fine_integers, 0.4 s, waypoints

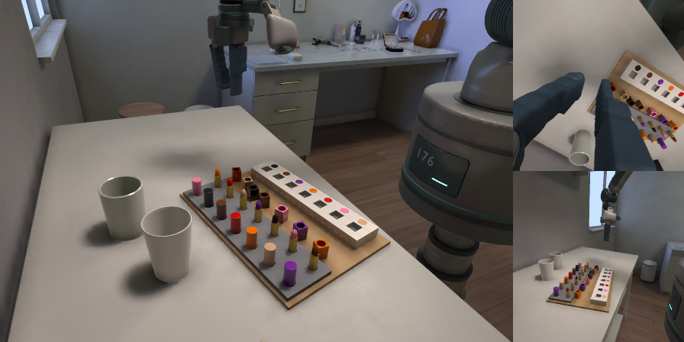R 549 -247 197, 0 0 -100, -50 87 0, 21. Base. Camera 765 482 419, -31 -81 -50, -94 34 3
54923,-24675,19677,8039,-30322,8,2066,0,0,0

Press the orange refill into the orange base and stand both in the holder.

60946,-13784,9517,13385,-28481,3,2066,-24,-12,2
